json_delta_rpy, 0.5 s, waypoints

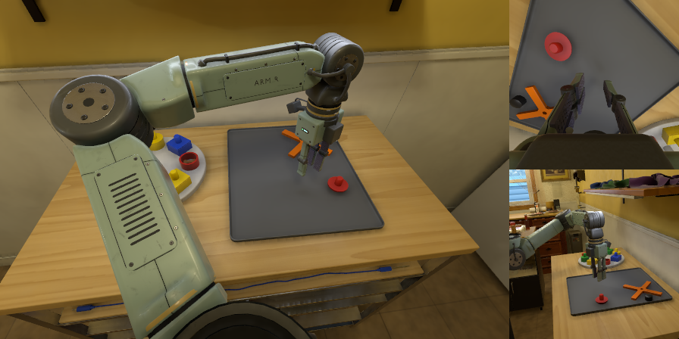R 616 -191 958, 0 1 -100, -53 85 1, 32. Base. Head -7 45. Camera 236 -10 1347, 70 -9 -71, -13 -99 0

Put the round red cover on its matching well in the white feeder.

{"arm": {"position": {"x": -9.7, "y": -89.6, "z": -21.2}, "rotation": {"roll": -0.5, "pitch": -0.1, "yaw": 0.0}}, "base": {"forward": -0.4, "left": 0.1, "turn_left": 0.0}}
